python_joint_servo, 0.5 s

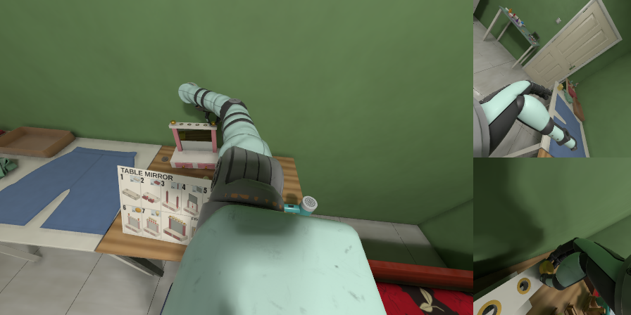R joints 20 80 -16 48 93 -125 158, 256 -771 254, 1 0 -100, -85 -53 0, 19, tips 12 24 104, 18 57 105, 3 55 104. L joints -1 23 -17 141 27 -56 131, 408 108 362, 48 -88 1, -84 -46 29, 81, tips 13 10 103, 18 -89 104, 3 -89 105. Torso joints 328. Base. Head -80 45. Camera 32 -83 720, 9 -70 -71, -98 -17 5
right.servo_j([0.350, 1.398, -0.274, 0.844, 1.630, -2.183, 2.756])
right.gripper.move(0.019)
right.move_thumb(0.012, 0.024, 0.104)
right.move_index(0.018, 0.057, 0.105)
right.move_middle(0.003, 0.055, 0.104)
left.servo_j([-0.014, 0.407, -0.300, 2.465, 0.465, -0.977, 2.290])
left.gripper.move(0.081)
left.move_thumb(0.013, 0.010, 0.103)
left.move_index(0.018, -0.089, 0.104)
left.move_middle(0.003, -0.089, 0.105)
torso.move(0.328)
base.move(0.000, 0.000, 0.000)
head.move(-1.396, 0.777)

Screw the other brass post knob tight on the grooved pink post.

right.servo_j([0.472, 1.351, -0.309, 0.701, 1.631, -2.267, 2.850])
right.gripper.move(0.004)
right.move_thumb(0.016, 0.042, 0.098)
right.move_index(0.017, 0.044, 0.101)
right.move_middle(0.003, 0.051, 0.103)
left.servo_j([-0.015, 0.409, -0.299, 2.465, 0.466, -0.975, 2.290])
head.move(-1.395, 0.777)
